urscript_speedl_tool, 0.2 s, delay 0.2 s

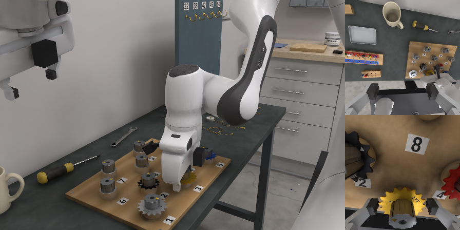R 26 441 711, 0 100 1, 33 -1 94, 80. L -253 147 555, -7 98 19, 43 -14 89, 80. Camera 477, 0 36 93, 100 0 0

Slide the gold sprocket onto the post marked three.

speedl(in_tool([0.000, 0.003, -0.149, 0.02, 0.04, -0.04]), a=5) # right
rq_move(0) # right
speedl(in_tool([0.000, 0.000, 0.000, 0.00, 0.00, 0.00]), a=5) # left
rq_move(0) # left
